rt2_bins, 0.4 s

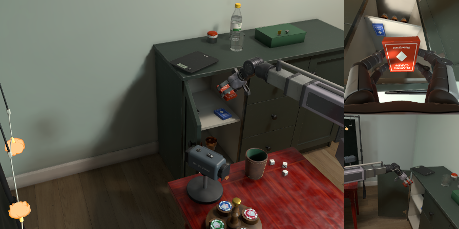R 469 -650 751, 33 -52 -79, 85 53 0, 61, tips 19 -38 146, 18 39 146, -18 39 146, -18 -38 146. Camera 822 876 1638, -4 -83 -56, -100 5 -1

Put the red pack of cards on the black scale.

0 128 128 161 128 128 128 162 128 128 128 128 128 128 128 128 128 128 128 128
